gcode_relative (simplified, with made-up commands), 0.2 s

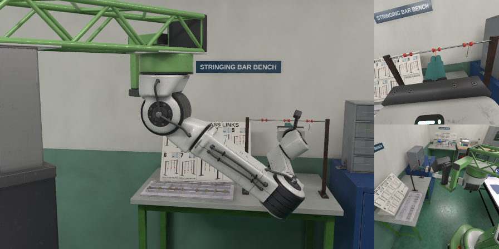R 999 33 1112, 79 60 14, 60 -80 0, 0. Base. Camera -325 -743 1337, 69 71 -14, 71 -70 0

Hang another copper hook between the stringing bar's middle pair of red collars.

G91 G1 X3.6 Y2.1 Z3.5 A0.0 B0.0 C0.0 S0.0
